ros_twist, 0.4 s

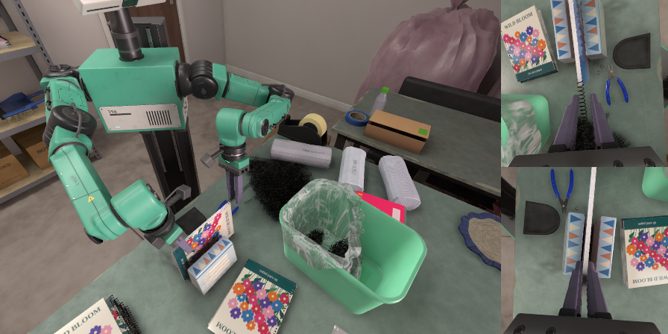R 492 135 125, -13 21 -97, 73 68 5, 6. L 360 270 145, 24 -1 -97, -73 -66 -17, 18. Camera 832 251 708, -73 10 -68, 12 99 1

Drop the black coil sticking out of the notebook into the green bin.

right_twist: {linear: {x: 0.000, y: 0.000, z: 0.000}, angular: {x: 0.00, y: 0.00, z: 0.00}}
right_gripper: {position: 0.004}
left_twist: {linear: {x: 0.008, y: 0.017, z: -0.033}, angular: {x: -0.01, y: -0.02, z: 0.00}}
left_gripper: {position: 0.036}
